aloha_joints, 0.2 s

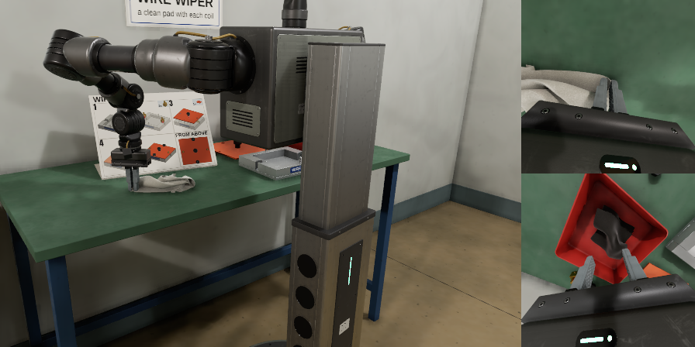R joints 110 63 -122 67 -81 13 53, 490 -635 153, 0 0 -100, -63 78 0, 50. L joints 94 28 -123 104 -59 -4 115, 489 230 14, 0 0 -100, 75 66 0, 6. Torso joints 787. Base. Camera -686 864 481, 66 -68 -31, -71 -70 2
[1.644, 0.494, -2.150, 1.817, -1.023, -0.064, 2.010, 0.06, 1.922, 1.101, -2.123, 1.163, -1.415, 0.233, 0.930, 0.46, 0.787, 0.000, 0.000, 0.000]

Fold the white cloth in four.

[1.641, 0.487, -2.153, 1.810, -1.027, -0.063, 2.011, 0.01, 1.921, 1.098, -2.124, 1.159, -1.415, 0.235, 0.929, 0.46, 0.787, 0.000, 0.000, 0.001]
